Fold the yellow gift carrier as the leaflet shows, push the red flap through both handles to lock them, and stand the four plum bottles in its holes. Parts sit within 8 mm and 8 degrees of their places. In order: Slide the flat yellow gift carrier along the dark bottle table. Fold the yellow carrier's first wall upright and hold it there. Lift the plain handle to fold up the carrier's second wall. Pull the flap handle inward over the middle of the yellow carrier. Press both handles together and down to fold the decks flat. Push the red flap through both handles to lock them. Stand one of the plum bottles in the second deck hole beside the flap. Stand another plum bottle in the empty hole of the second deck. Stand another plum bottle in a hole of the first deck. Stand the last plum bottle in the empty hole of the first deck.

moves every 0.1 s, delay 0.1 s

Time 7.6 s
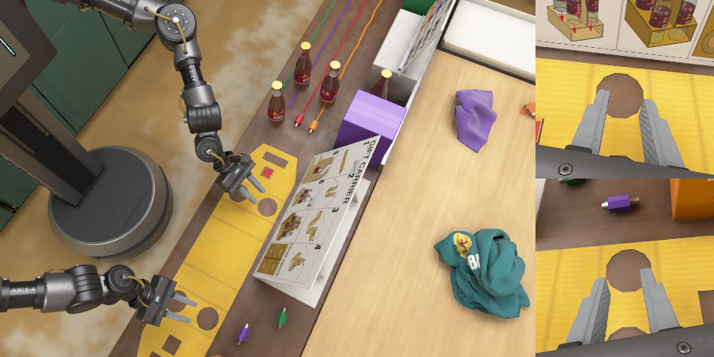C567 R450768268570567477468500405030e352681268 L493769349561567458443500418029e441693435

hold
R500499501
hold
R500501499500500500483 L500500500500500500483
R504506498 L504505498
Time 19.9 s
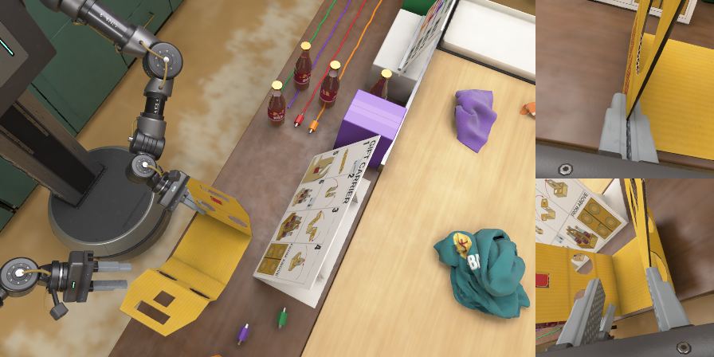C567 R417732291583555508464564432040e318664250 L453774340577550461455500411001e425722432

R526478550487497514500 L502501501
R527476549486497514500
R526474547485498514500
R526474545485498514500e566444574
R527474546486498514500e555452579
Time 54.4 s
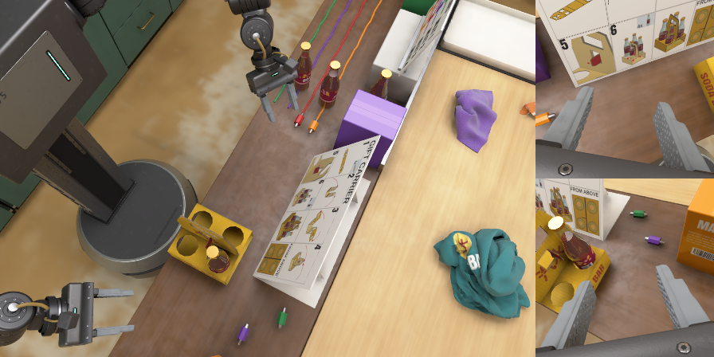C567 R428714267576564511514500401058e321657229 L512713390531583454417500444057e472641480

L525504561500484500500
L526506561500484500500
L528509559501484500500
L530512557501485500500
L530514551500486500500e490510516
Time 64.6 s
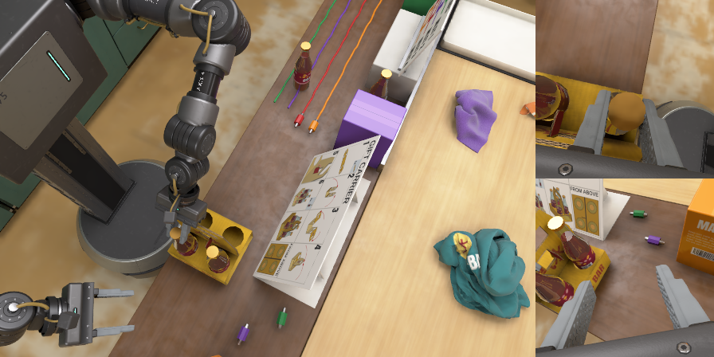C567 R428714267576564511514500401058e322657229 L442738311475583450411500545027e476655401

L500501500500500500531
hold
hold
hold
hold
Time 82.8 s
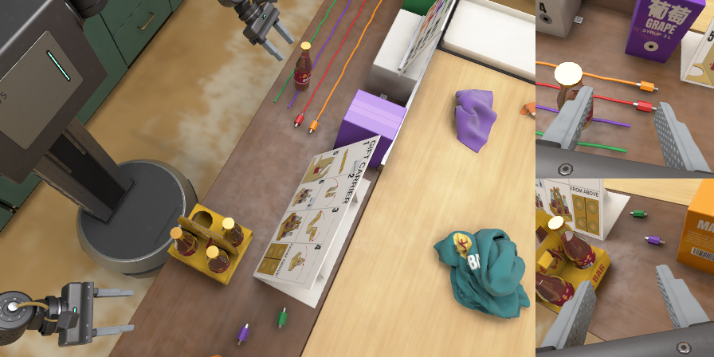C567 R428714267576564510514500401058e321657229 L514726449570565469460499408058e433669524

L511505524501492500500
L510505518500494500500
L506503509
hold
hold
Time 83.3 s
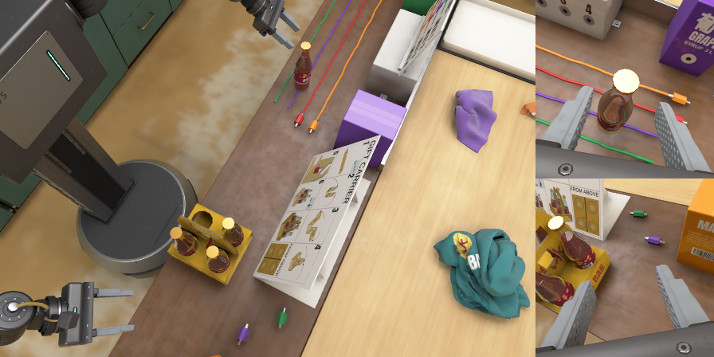C567 R428714267576564510514500401058e322657229 L519728459572565477470500405058e432670525

hold
L500500500
L502502500
L508508497501499501500
L514513494
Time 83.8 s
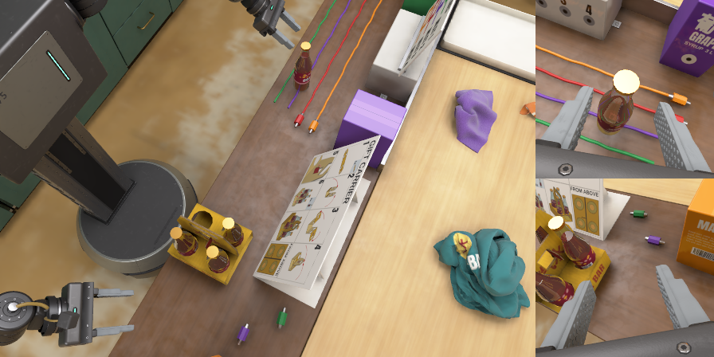C567 R428714267576564510514500401058e322657229 L520728459573565477470500405058e432669525

L517516493
L518517494
L516515495
L512511497
L506506498
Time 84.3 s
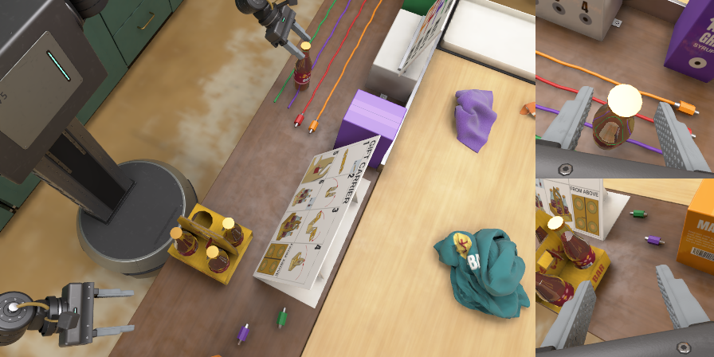C567 R428714267576564510514500401058e322657229 L528736456572566478471500404058e442668519

hold
L500500500
hold
L500500500500500500460
L500500500500500500460
L500500500500500500460
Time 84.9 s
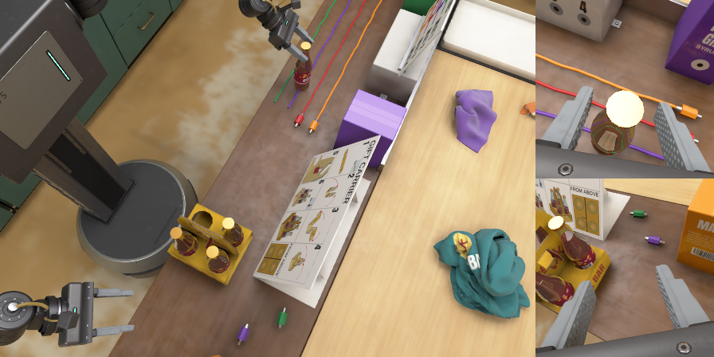C567 R428714267576564510514500401058e322657229 L530738455572566478471500404058e444667518

L499500500500500500460
L499500500500500500460
hold
L500497500
L500489500
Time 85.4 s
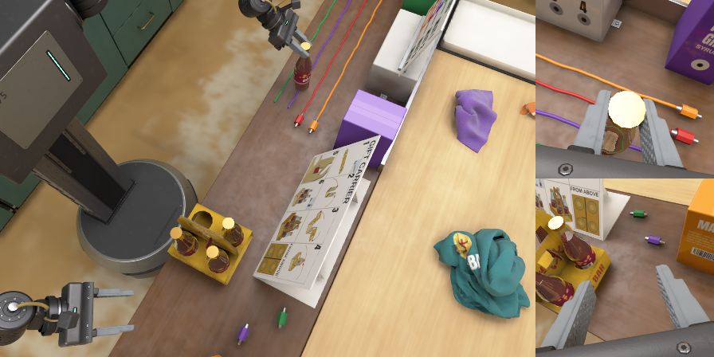C567 R428714267576564510514500401058e322657229 L530738455572566478471500404027e444668518

L500478498
L497469491500504499500
L492465481500509499500
L486466465499515499500
L479473451499519499500
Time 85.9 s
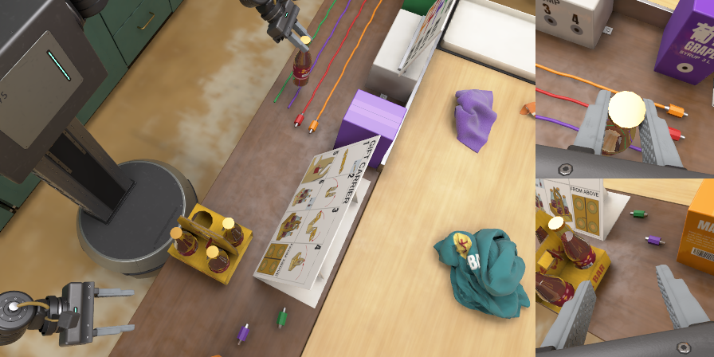C567 R428714267576564510514500401058e322657229 L528727451570567474465501406027e443666519

L474480443499521499500
L470485440500522500500e516490487
L468490440500522500500e520488484
L468492441499521499500e521487482
L466494441499520499500e524489478
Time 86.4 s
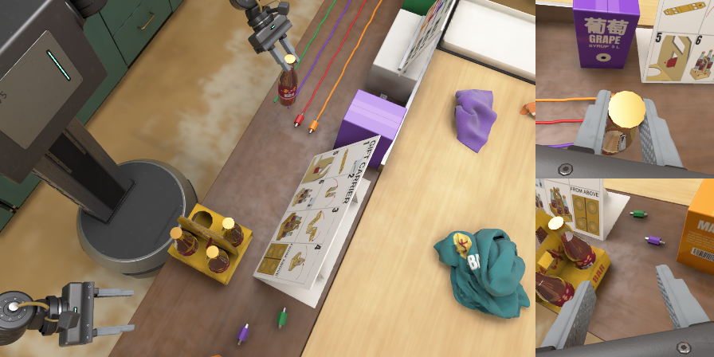C567 R428714267576564510514500401058e322657229 L514718423556566450433500426027e450662513

L466494442500519500500
L466494442500519500500
L465493441500519500500
L465493443500518500500e529488460
L465492444499517500500e527486457
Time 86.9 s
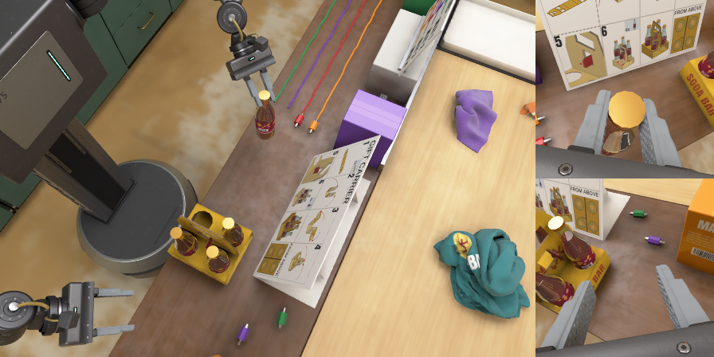C567 R428714267576564510514500401058e322657229 L496715391535566433411500454027e464656498

L465492445499516500500e525486455
L465492446500515500500e524488451
L465492446500515500500e521488447
L465493446500514500500e518490446
L465497447500514499500e515494443
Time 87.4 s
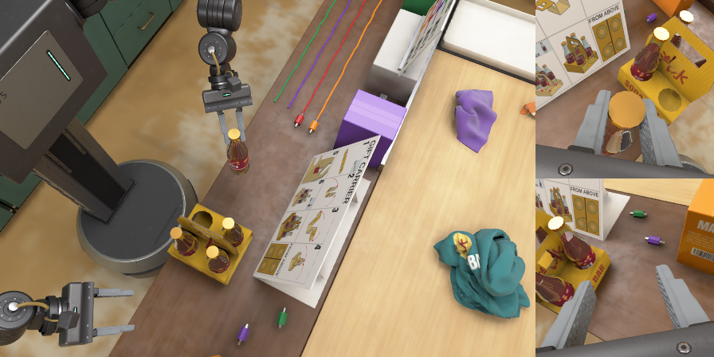C567 R428714267576564510514500401058e322657229 L477712361513566426402500482027e478649472

L464500449499513500500e512498445
L467504456499511500500e508502450
L471508463500509500500e505504455
L477510472500507500500e503508464
L481511478500506500500e502509472
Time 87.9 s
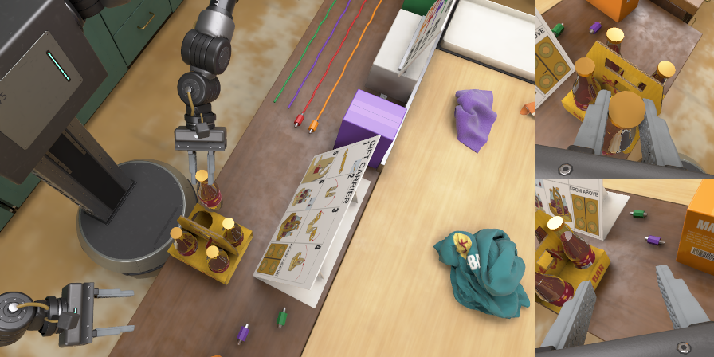C567 R428714267576564510514500401058e322657229 L459714336496566425400500505027e483649444

L486511485500504500500e501509479
L489511489500503500500e501510485
L494506495e500505492
Le500501499
L500498501
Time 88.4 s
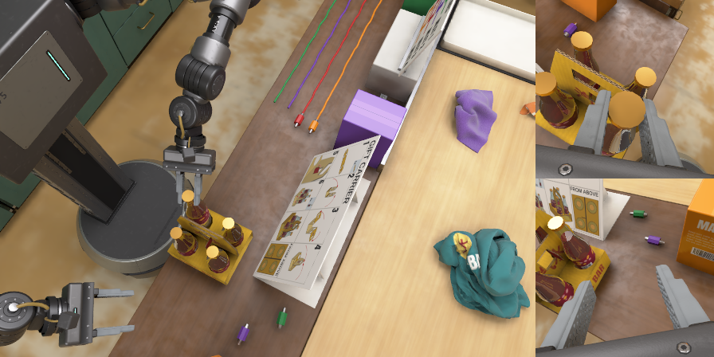C567 R428714267576564510514500401058e322657229 L452720327491566425401500512027e484653433

L499498501499500500500
hold
hold
L500499500
L500501500
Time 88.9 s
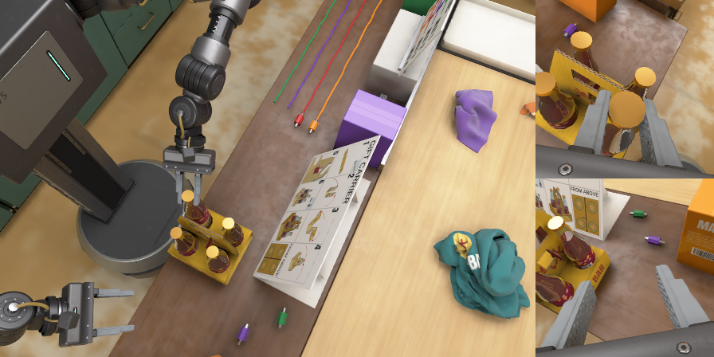C567 R428714267576564511514500401058e322657229 L452720327491566425401500512027e484654433

L500503500
L500504501
L500504501
L500504501
L500504500
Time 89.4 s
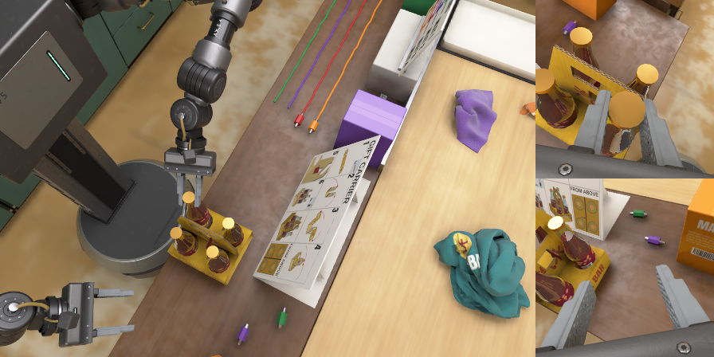C567 R428714267576564511514500401058e322657229 L452722327491566425401500512027e484656433

hold
L500500501
hold
hold
L499509501e500505497
L499519500
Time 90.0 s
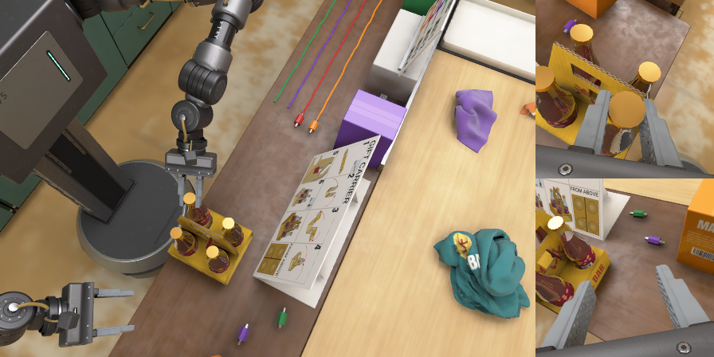C567 R428714267576564511514500401058e322657229 L452723327491566425401500512027e484657433

L500525500
L500526501
L500521501
L500513501
L499505501
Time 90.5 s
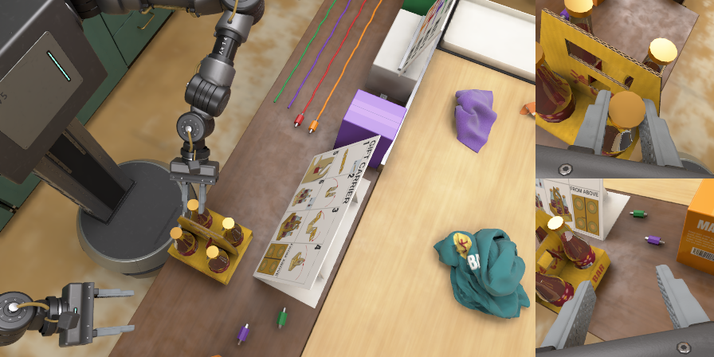C567 R428714267576564511514500401058e322657229 L452736327491566425401500512027e484667432

L499501501
hold
hold
L500501500500500500531
hold
hold
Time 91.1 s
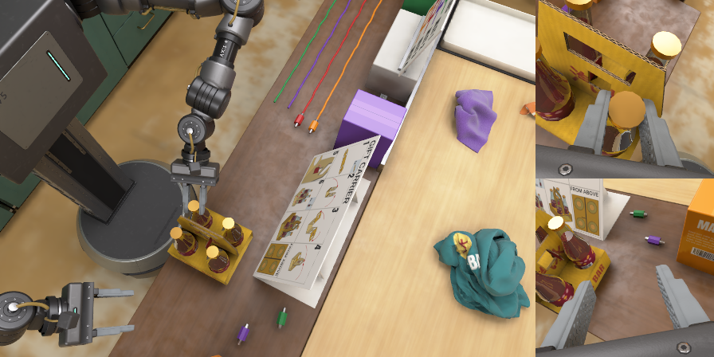C567 R428714267576564510514500401058e322657229 L452737327491566425401500512027e484668432

hold
L500500501
hold
L500497504
L501491509
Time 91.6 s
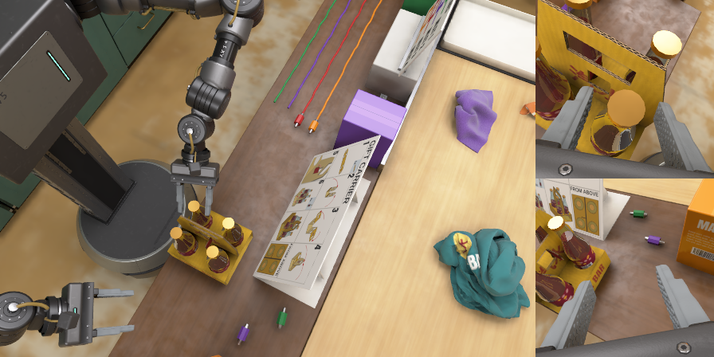C567 R428714267576564511514500401058e322657229 L452737327491566425401500512058e484668433

L502486515
L502482519
L502478522e500480521
L502475523e498475523
L503472524e497477528
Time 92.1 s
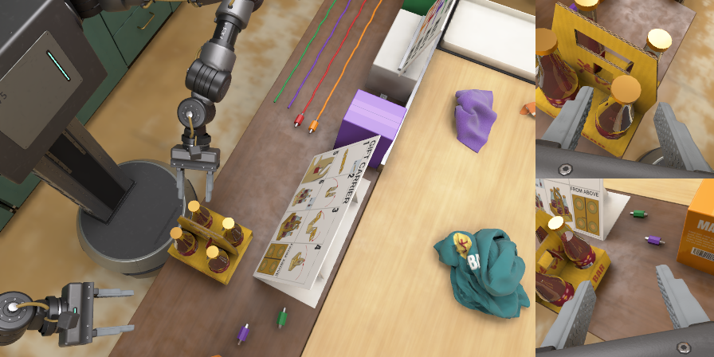C567 R428714267576564511514500401058e322657229 L453730335491566425401500512058e485662441

L502471524e495476528
L503471521e494477524
L502480516
L501487509
L500495503
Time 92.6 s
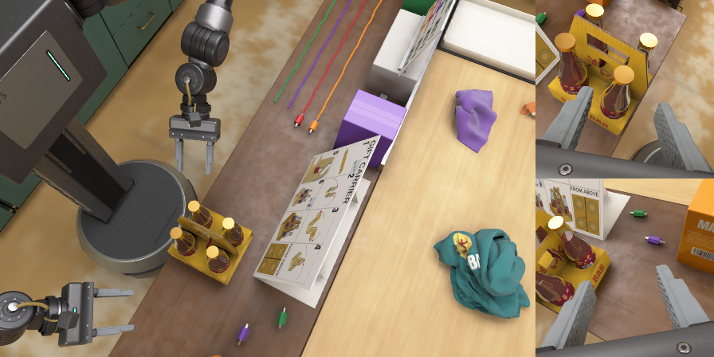C567 R428714267576564510514500401058e322657229 L454716347491565425401500512058e482651454

hold
hold
hold
hold
hold
